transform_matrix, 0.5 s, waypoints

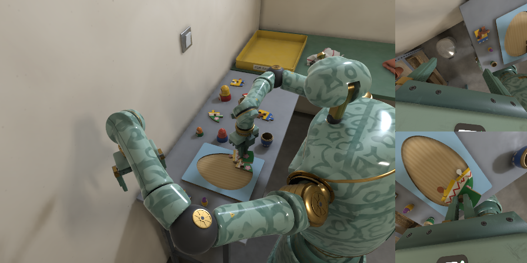R 406 -1 116, 1 0 -100, -33 -94 0, 12. L 520 398 309, 1 -1 -100, -48 -88 1, 110. Base. Camera 69 669 939, 47 -56 -68, -81 -59 -8
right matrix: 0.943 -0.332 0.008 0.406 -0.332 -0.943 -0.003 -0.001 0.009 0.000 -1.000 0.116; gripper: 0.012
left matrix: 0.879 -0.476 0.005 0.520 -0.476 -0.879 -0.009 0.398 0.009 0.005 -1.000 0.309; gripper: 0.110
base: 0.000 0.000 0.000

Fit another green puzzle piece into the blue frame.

right matrix: 0.787 -0.617 0.010 0.392 -0.617 -0.787 0.002 0.030 0.006 -0.008 -1.000 0.062; gripper: 0.000
left matrix: 0.879 -0.476 0.005 0.520 -0.476 -0.879 -0.009 0.398 0.009 0.006 -1.000 0.309
